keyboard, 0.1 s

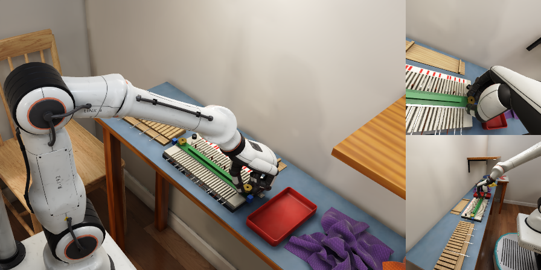R 198 885 892, -1 100 -1, 94 1 33, 17, tips 21 47 176, 34 85 179, 9 85 178, -14 57 89, -30 57 80. Base. Camera 936, 5 62 78, 100 -8 0

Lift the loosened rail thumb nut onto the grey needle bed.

> r3 q4 x15 ring 0 1 -1 little 0 0 -1
